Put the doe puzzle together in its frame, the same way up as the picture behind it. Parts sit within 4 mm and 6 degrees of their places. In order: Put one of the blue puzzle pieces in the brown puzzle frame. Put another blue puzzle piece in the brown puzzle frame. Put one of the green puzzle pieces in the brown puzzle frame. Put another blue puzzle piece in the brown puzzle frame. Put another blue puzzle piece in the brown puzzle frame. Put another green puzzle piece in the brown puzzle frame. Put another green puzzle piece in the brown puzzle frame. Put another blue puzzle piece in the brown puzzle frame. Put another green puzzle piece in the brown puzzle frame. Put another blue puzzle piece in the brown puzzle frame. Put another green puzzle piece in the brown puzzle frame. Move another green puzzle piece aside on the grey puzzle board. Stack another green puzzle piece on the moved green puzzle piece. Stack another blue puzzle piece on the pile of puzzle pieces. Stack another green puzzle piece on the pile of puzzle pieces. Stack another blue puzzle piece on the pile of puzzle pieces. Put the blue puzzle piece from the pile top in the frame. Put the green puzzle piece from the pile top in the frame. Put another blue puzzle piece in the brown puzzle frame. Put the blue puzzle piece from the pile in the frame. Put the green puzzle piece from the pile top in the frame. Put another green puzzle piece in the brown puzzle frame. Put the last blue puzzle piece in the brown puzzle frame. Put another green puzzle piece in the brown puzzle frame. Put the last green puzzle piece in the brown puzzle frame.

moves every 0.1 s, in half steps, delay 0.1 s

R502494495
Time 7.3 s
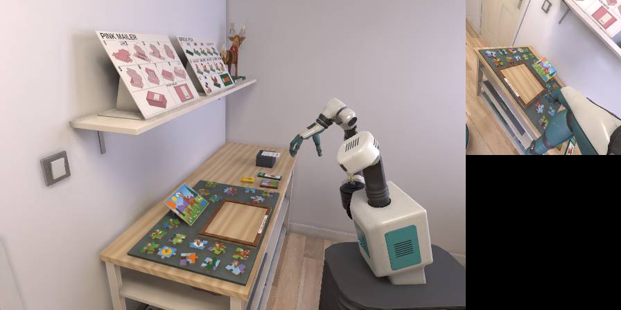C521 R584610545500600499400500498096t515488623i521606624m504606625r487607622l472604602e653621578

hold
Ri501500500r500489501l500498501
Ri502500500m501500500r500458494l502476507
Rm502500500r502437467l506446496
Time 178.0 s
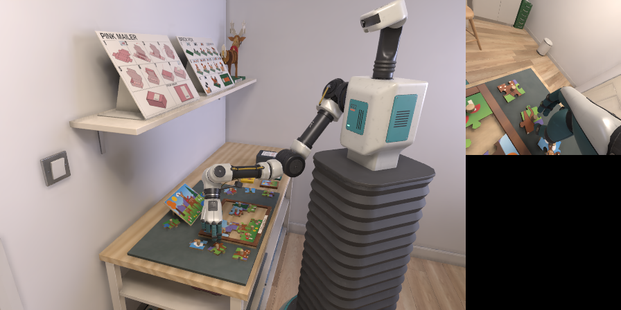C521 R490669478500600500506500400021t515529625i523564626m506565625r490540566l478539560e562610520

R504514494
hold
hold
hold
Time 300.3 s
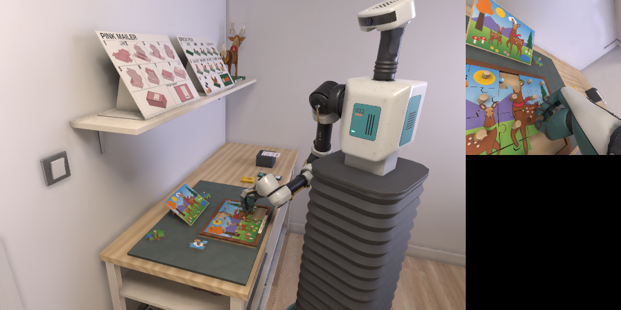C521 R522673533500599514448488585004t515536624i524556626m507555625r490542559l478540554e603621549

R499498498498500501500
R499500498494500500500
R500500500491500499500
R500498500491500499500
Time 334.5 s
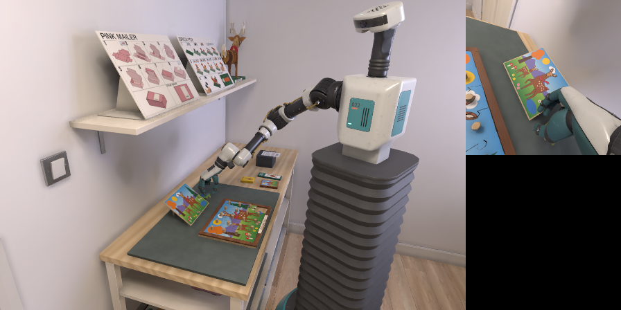C521 R476668564501600500401500484021t515529625i524565625m507565625r490540566l479539559e563586607

R469502571503570501500
R480514555503544501500
R490526531
R498520511
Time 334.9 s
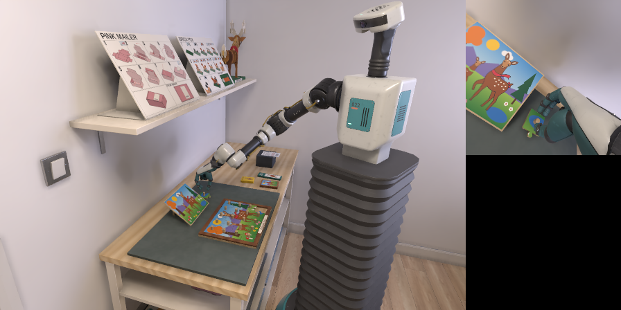C521 R470669578500600500405500531021t515529625i524565625m507565625r490540566l479539559e563592603

hold
R502498499500500500500
hold
hold
hold
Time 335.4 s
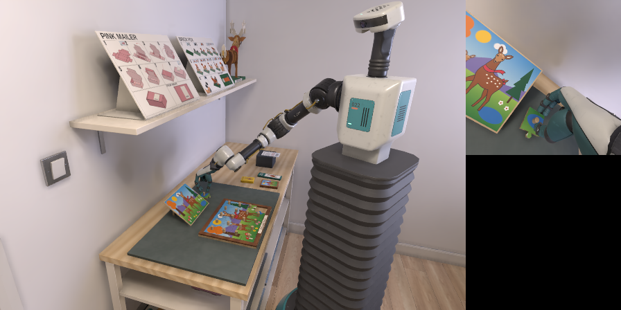C521 R469672580500600500406500533021t515529625i524565625m507565625r490540566l479539559e564595601

R501506497t500506500i500495500m500495500
R503516497
R503520497t500506500i500495500m499495500
R501516497t500506500i500495500m499494500
Rt499506500i500495500m500495500
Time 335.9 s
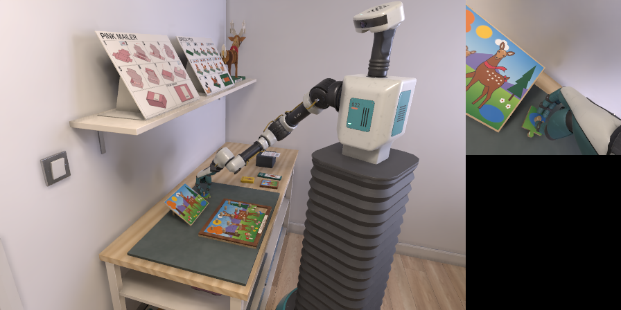C521 R469675579500600500406500533011t516534625i524560625m507561625r490540566l479539559e565598599

R502504499t499506500i500495500m500495500
Rt500503499i500499500m500499499
Rt501507497i499498499m500497498r500500499l500500499
Rt501508497r500500497l501500497
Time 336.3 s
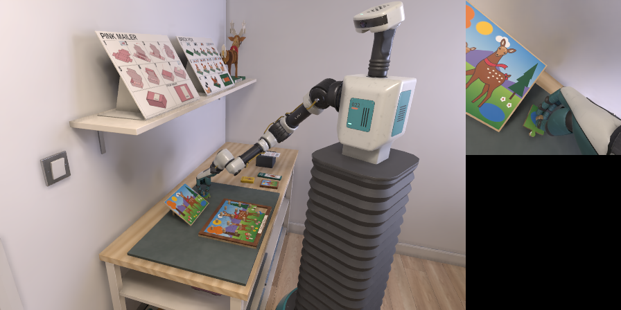C521 R469676580500600500405500533004t515537626i524557626m506557626r490540566l479539559e565599597

Ri499497499
Rt500506498r500500497
R499492498r500500497l500500498
R499470498
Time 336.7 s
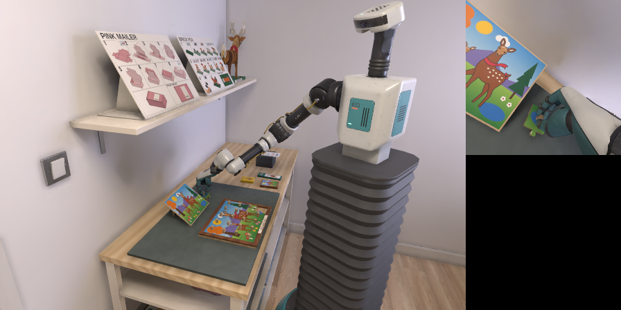C521 R470676580500600500406500533004t515538625i524557626m506557625r490540563l479539557e565599597

R500442496t501506498r500501498l500501498
R503414486
R508404469500494500500
R514424435500468500500
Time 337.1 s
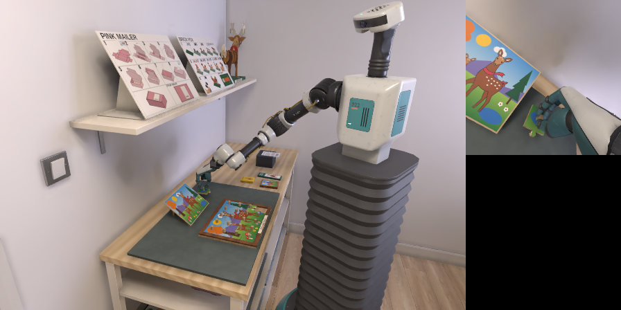C521 R469667579500600500406500533004t515538625i524557626m506557625r490541560l479540554e562590604

R522454404501440497500r499501499
R530482391501418497500
R532492392499408498500l500500499
R531496407500412500500r500500499
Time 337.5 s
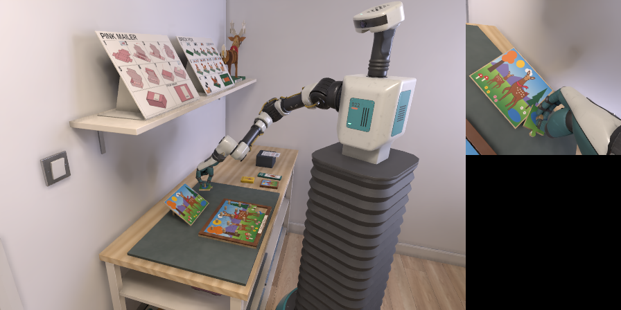C521 R473657563500600501400500499004t515538625i524557626m506557625r490542560l479540554e556575609

R531496418498420501500
R532498430498424501500
R532498437497428499500
R533496445500432500500
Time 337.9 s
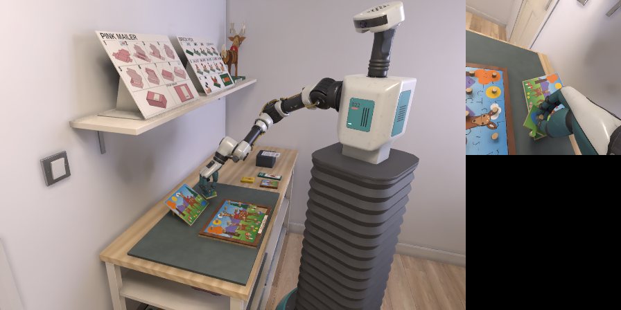C521 R479657547500600500416500446004t515538625i524557626m506557625r490542559l478540553e557577608

R536496448500434500500
R541496455502432499500
R545498460502428499500
R552498461500420500500
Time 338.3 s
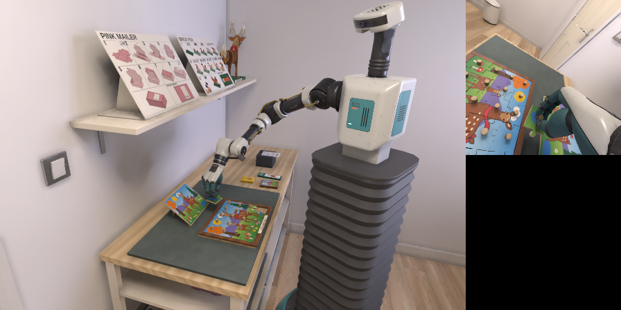C521 R486657537500600500449500414004t515538625i524557626m506557625r490542559l478540553e554578606

R561498464499414498500
R571496473499408498500
R579496483499406498500
R586498496499404498500
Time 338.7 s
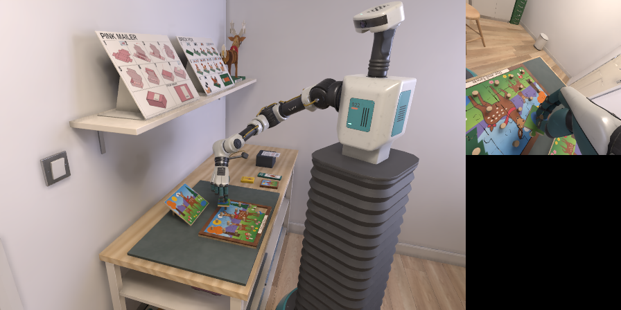C521 R496657531500600500495500400004t515538624i524557626m506557625r490542559l478540553e552583602

R595498507501404497500
R600498522502404499500
R606498537502406499500
R606502548502414499500
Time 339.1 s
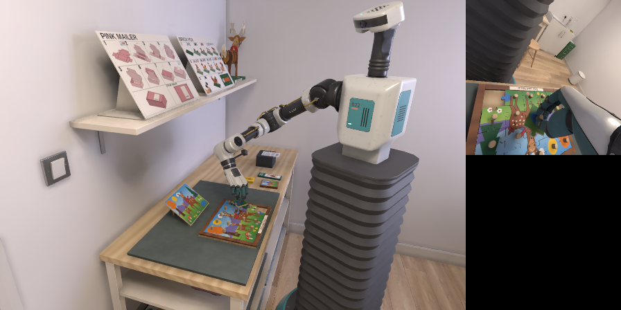C521 R515657531499600500563500422004t515538624i524557626m506557625r490542559l478540553e553587600

R601508554502424499500
R583532550504450499500
R560556540503478497500
R534566522
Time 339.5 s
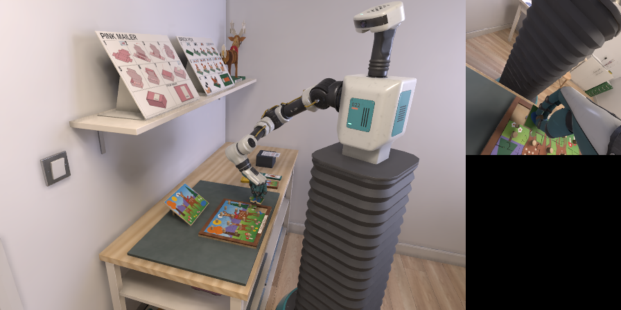C521 R534659540499600500593501463004t515538624i524557626m506557625r490542559l478540553e557586604

R514556508
R502536499
R499518498501500502500
hold
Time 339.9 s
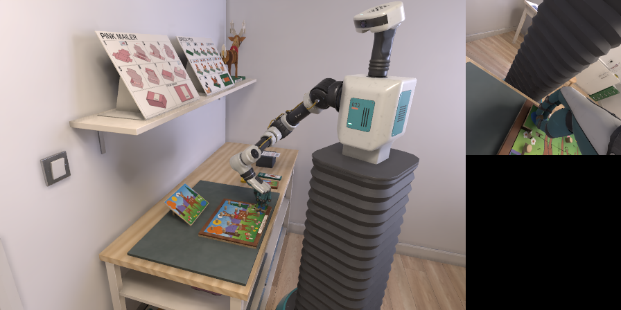C521 R539671543501600500594499465004t515538624i524557626m506557625r490542559l478540553e567597601

hold
hold
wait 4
R499498498501498497500
R495500498501494491500
